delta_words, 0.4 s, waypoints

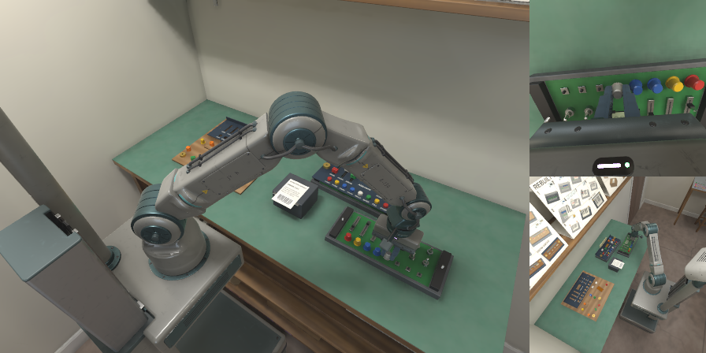R 303 765 461, 0 100 0, -80 0 60, 15. Base. Camera 820, -4 69 72, 100 6 0

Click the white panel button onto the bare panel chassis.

R down 10 close 15 B500500500
